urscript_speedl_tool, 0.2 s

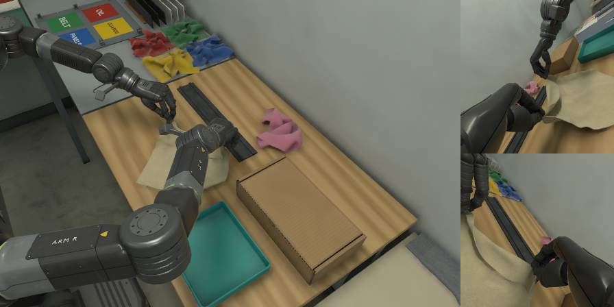R -30 757 690, 10 97 23, 40 -26 88, 0, tips 15 51 120, 21 56 125, 4 54 125, -13 51 122, -28 53 110. L -193 750 794, 39 91 -12, -87 41 27, 0, tips 13 -48 123, 22 -51 126, 5 -52 127, -13 -47 122, -27 -49 109. Base. Camera 841, 0 76 65, 100 0 0

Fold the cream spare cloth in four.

speedl(in_tool([-0.009, 0.042, 0.035, -0.06, 0.00, 0.03]), a=5) # right
rq_move(255) # right
set_thumb([0.000, 0.000, 0.000]) # right
set_index([0.000, 0.000, 0.000]) # right
set_middle([0.000, 0.000, 0.000]) # right
set_ring([0.000, 0.000, 0.000]) # right
set_little([0.000, 0.000, 0.000]) # right
speedl(in_tool([-0.043, -0.007, 0.024, 0.05, -0.03, -0.02]), a=5) # left
rq_move(255) # left
set_thumb([0.000, 0.000, 0.000]) # left
set_index([0.000, 0.000, 0.000]) # left
set_middle([0.000, 0.000, 0.000]) # left
set_ring([0.000, 0.000, 0.000]) # left
set_little([0.000, 0.000, 0.000]) # left
set_base([0.000, 0.000, 0.00])
